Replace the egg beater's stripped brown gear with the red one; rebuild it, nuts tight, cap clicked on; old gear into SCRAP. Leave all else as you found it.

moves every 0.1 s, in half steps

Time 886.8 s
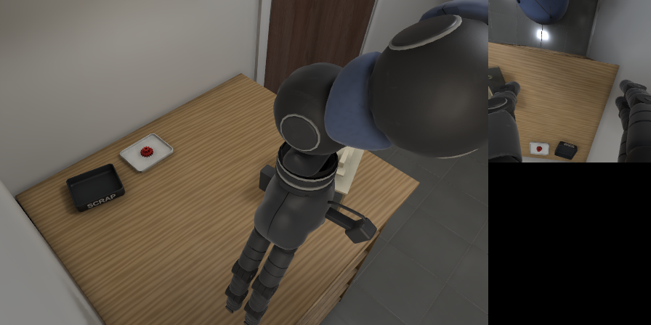C548 R513617309501600500437500422153t500408677i515590678m485590678e614523361

R501498499
R501494499
R501482499e497486500
R503464497e497468500
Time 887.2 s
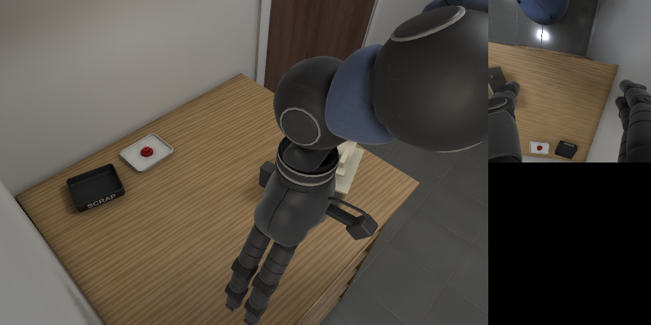C548 R512614309501600500437500422153t500408677i515590678m485590678e615521360

R503450497e497458500
R501444499e499456496
R500448497e499458496
R500456497e496460498
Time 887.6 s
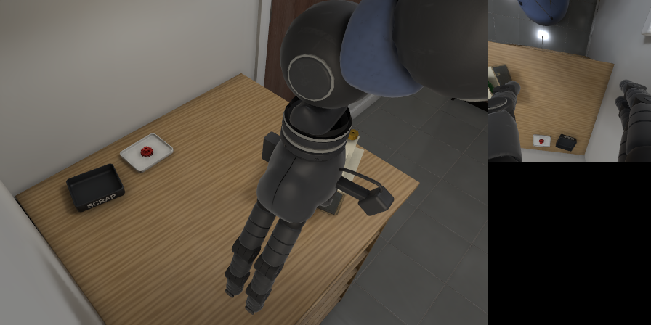C548 R513603309501600500437500422153t500408677i515590678m485590678e615511360

R501460499e496462501
R501458499e497462500
R501458499e497462500
R503462497e494464503
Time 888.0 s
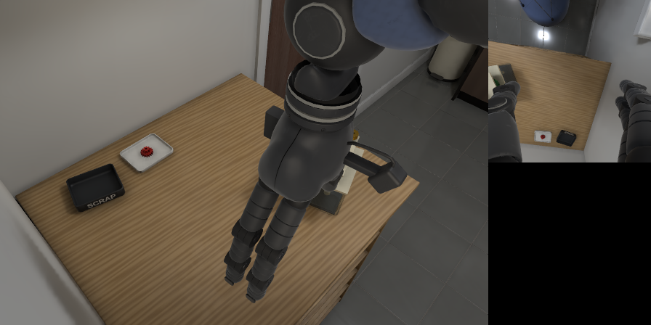C548 R512594309501600500437500422153t500408677i515590678m485590678e615502360

R503470497e491466508
R501486499
hold
hold
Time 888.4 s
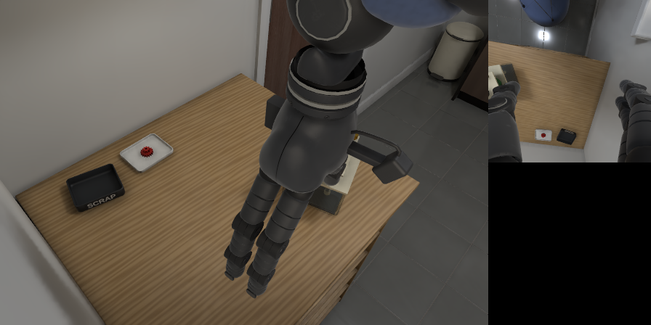C548 R512592309501600500437500422153t500408677i515590678m485590678e614498361

hold
hold
R512500508501496501500t500503500i500497500m500497500
R523506522501490501500t500512500i500489500m500489500
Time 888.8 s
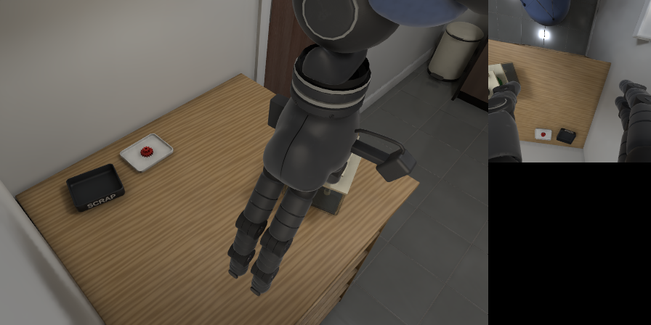C548 R514592311500600500439500421153t500410677i515588678m485588678e615498362

R541512541500482500500i500488500m500488500
R556520557500476500500t500510499i500489499m500489499
R563522567500472500500t500508499i500490499m500490499e550492580
R565524570500470500500t500507500i500489500m500489500e554492576
